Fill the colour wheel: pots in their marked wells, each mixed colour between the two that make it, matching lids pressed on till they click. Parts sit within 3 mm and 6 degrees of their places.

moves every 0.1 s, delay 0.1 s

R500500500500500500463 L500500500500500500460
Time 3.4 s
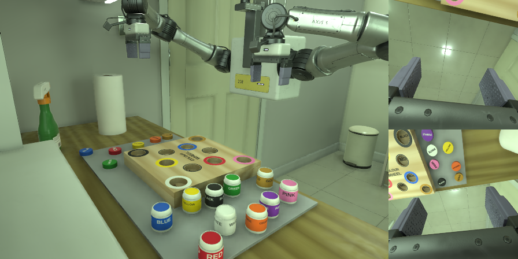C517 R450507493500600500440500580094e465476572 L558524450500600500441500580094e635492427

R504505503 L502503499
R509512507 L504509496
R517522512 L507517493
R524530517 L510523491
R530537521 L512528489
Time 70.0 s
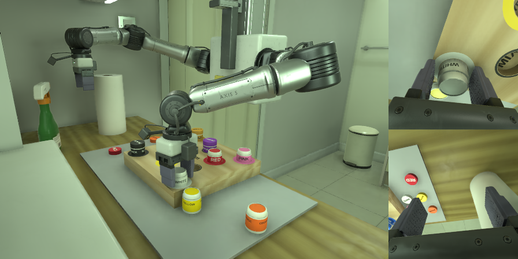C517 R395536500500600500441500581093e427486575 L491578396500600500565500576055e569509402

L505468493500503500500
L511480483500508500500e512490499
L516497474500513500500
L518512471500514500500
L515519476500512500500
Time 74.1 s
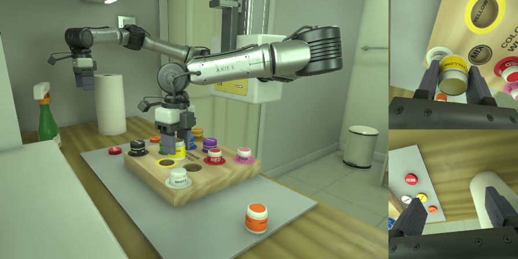C517 R395536500500600500441500581093e427486575 L488563408500600499562500578043e570501403

L483515543501487500500e475503506
L487516533500490500500e478502506
L491517522500493501500e485505504
L496513511e492505502
L498506504
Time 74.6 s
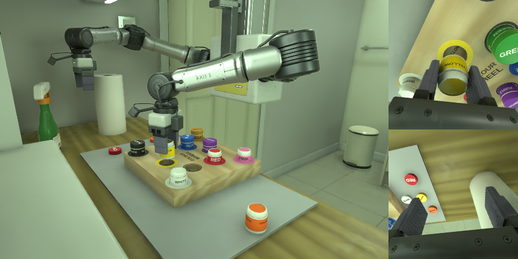C517 R395536500500600500441500581093e427486575 L481571425500600500547500588043e558503405

L499501500500500500500
L500500500
hold
L500502500
L499507499
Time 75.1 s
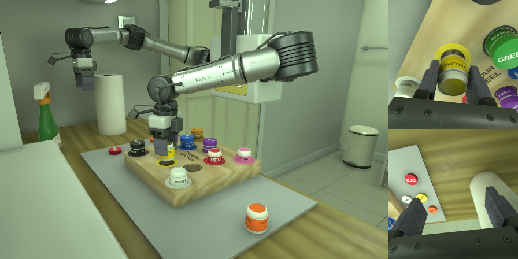C517 R395536500500600500441500581093e427485575 L481571425500600500547500588043e557504405

L499511500
L500514501
L500513500
L500511500
L500507500500500500512
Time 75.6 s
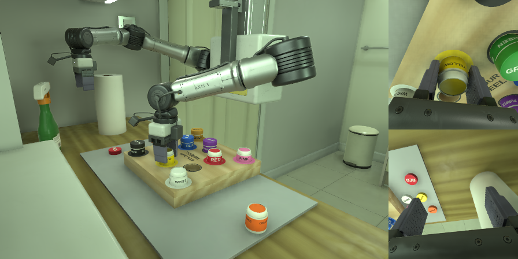C517 R395536500500600500441500581093e427485575 L480577425500600500547500588043e556507405

hold
L500501499
hold
hold
hold
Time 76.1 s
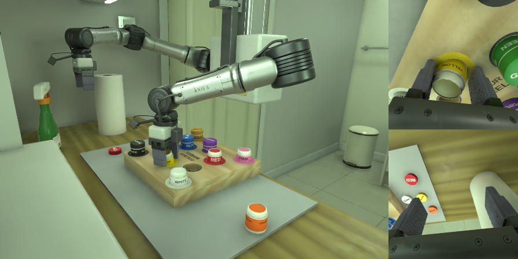C517 R395536500500600500441500581093e427485575 L480579425500600500547500588055e556508405

L500494500
L500484500
L499471501
L498461504e501479502
L491465517500498500500e491479506
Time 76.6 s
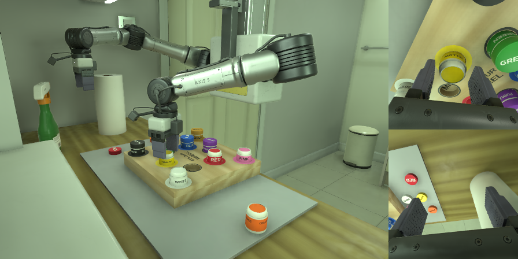C517 R395536500500600500441500581093e427485575 L480571425500600500547500588055e557505405

L482481534500496500500e476487511
L475497548500495499500e463496516
L472503554500495499500e458498520
L472506553500494500500e457501523
L473507552500494501500e458503525
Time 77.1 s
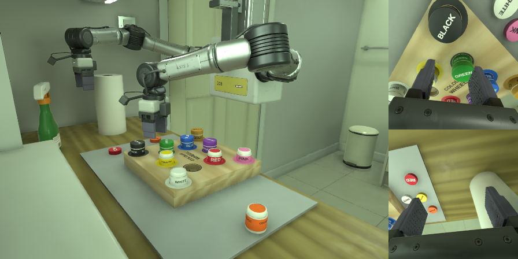C517 R395536500500600500441500581093e427486575 L469564445500600500540500592055e544499411

L474509552500495500500e458505528
L473510553500495500500e459504531
L473514552501495500500e461507533
L474517550501495501500
L477523545500495500500
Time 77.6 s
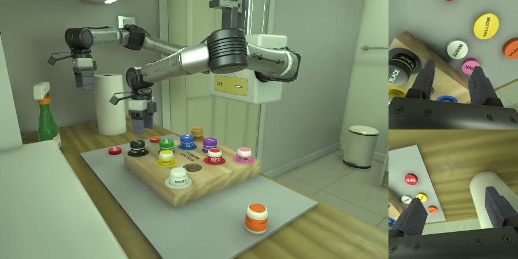C517 R395536500500600500441500581093e427486575 L455570471500600500531500595055e522501425

L480527538500496500500
L486529527500497500500
L492526515
L497518506
hold
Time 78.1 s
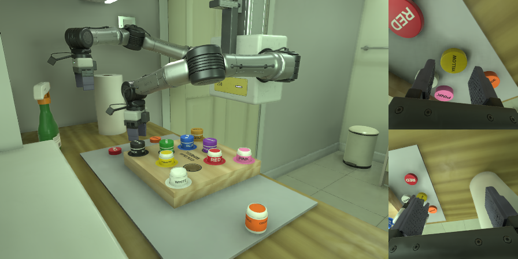C517 R395536500500600500441500581093e427486575 L446583485501600500526500597055e509511438

L500502500
hold
hold
hold
L500507500
L500514500e499505502
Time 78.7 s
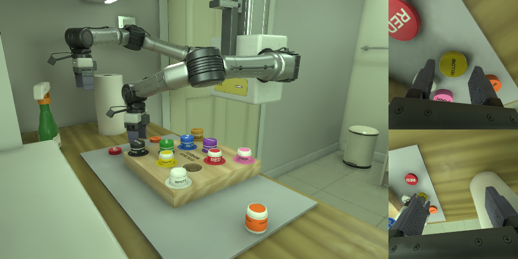C517 R395536500500600500441500581093e427486575 L446584485500600500526500597055e508512439

L501516500
L500512500
L500507499
hold
L500500500
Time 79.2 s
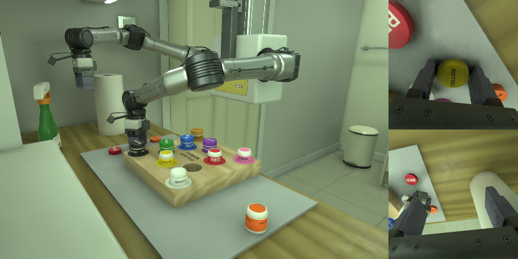C517 R395536500500600500441500581093e427485575 L446590485500600500526500597055e508515440

L500500500500500500481
hold
L500500500
hold
hold
hold
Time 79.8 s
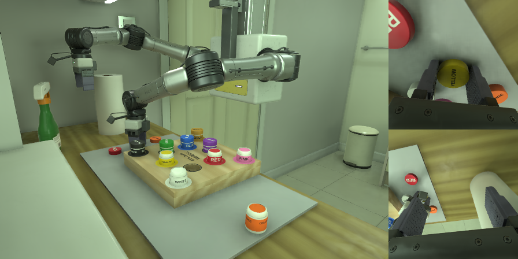C517 R395536500500600500441500581093e427485575 L446590485500600500526500597046e508515440

L500498500
L501491499
L502481496
L505471489500499500500
L509465481500498500500
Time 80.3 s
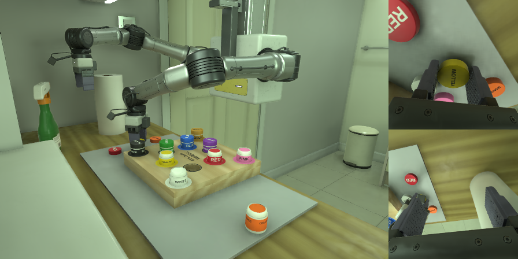C517 R395536500500600500441500581093e427485575 L447585484500600500526500597045e509513439

L515466471500497500500e522474475
L519470464500496500500
L522477459500495500500
L523482456500495500500
L524487454500495499500
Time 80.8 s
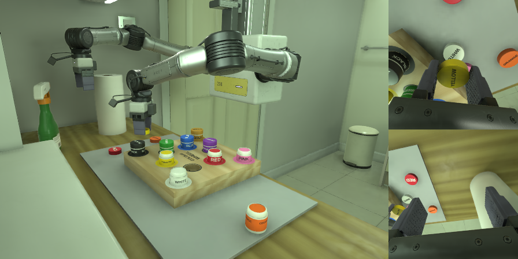C517 R395536500500600500441500581093e427486575 L456570468499600500519500598045e521503426

L524490454500495499500e536491473
L524492454500495500500e537492475
L524493453500495500500e537495477
L524495453500495500500e537499479
L524497454500495499500e537500481
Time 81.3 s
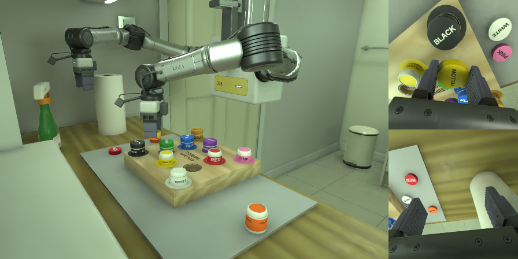C517 R395536500500600500441500581093e427486575 L469565445500600500511500599045e540499413

L523499457500496500500e534501484
L520502462500496500500e528502488
L514506472
L509509481499498500500
L505507491
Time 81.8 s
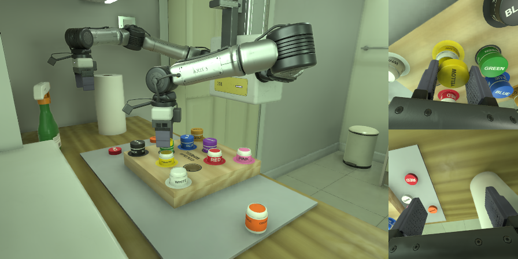C517 R395536500500600500441500581093e427486575 L480566426500600500505500600045e556500406

hold
L500500500
hold
L499501500
L499505500
L500510499
L500514499
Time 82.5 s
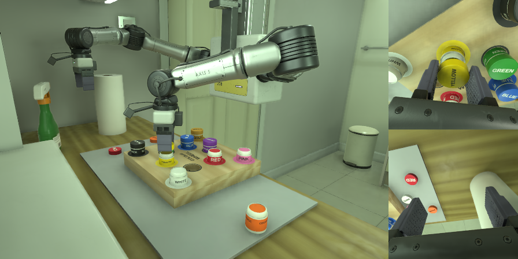C517 R395536500500600500441500581093e427486575 L481568425500600500504500600045e557501406

L500515500
L500515501
L500512500
L501507500
L501503500500500499512
